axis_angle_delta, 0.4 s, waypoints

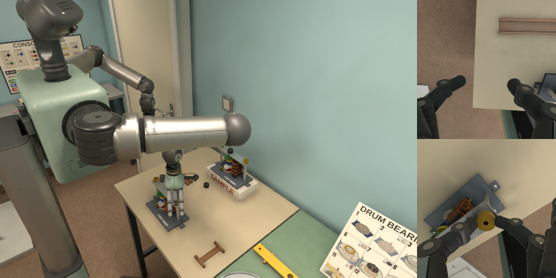R 337 -103 146, 0 0 -100, -55 -84 0, 20, tips 0 -20 144, 23 88 141, 0 17 145, -23 87 141. L 443 292 188, 1 0 -100, 2 -100 0, 55, tips 0 37 144, 23 -103 129, 0 -35 146, -23 -101 131. Base. Camera -56 -811 939, 53 66 -53, 78 -62 0

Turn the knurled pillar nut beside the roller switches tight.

right position: 0.0 0.1 0.0; rotation: 0.00 0.00 -1.00 53.6; gripper: 0.5; thumb: 0.0 2.3 -1.1; index: 0.0 -0.1 0.1; middle: 0.0 -3.3 -1.8; ring: 0.0 -0.6 0.3
left position: 0.0 0.0 0.0; gripper: 5.5; thumb: 0.0 0.0 0.0; index: 0.0 0.1 0.0; middle: 0.0 0.0 0.0; ring: 0.0 -0.2 -0.2
base: 0.0 0.0 0.0
